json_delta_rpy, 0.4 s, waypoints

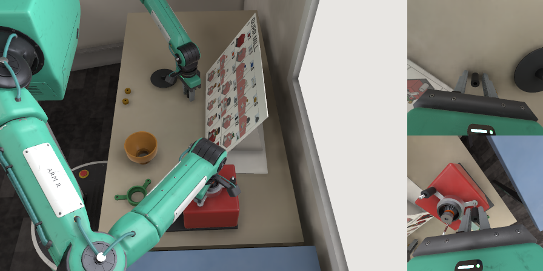R 467 -278 920, -9 4 -100, -48 -88 1, 17. L 437 271 752, 0 -1 -100, -51 86 0, 34. Base. Camera 457 -802 1887, 2 61 -79, 100 -3 0

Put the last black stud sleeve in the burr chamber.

{"right": {"position": {"x": 0.7, "y": -0.7, "z": -32.1}, "rotation": {"roll": 0.0, "pitch": -0.1, "yaw": 0.0}, "grip": 0.07}, "left": {"position": {"x": 0.0, "y": 0.1, "z": 0.5}, "rotation": {"roll": -0.2, "pitch": 0.1, "yaw": 0.0}}, "base": {"forward": 0.0, "left": 0.1, "turn_left": 0.0}}
